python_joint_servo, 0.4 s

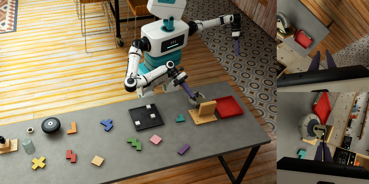R joints 68 41 -79 135 -162 85 -14, 510 -84 1001, 84 19 -51, 50 12 86, 5. L joints 58 86 -22 118 -84 97 -113, 416 393 1113, 44 -10 -89, -50 80 -34, 24. Torso joints 356. Base. Camera 1456 -1081 2342, -61 37 -70, 52 86 0
right.servo_j([1.189, 0.721, -1.376, 2.358, -2.824, 1.476, -0.242])
right.gripper.move(0.005)
left.servo_j([1.006, 1.494, -0.387, 2.059, -1.464, 1.691, -1.964])
left.gripper.move(0.024)
torso.move(0.356)
base.move(0.000, 0.000, 0.000)

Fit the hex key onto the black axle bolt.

right.servo_j([1.207, 0.724, -1.387, 2.360, -2.815, 1.474, -0.232])
right.gripper.move(0.000)
left.servo_j([1.329, 1.372, -0.677, 2.090, -1.491, 1.718, -2.123])
torso.move(0.354)
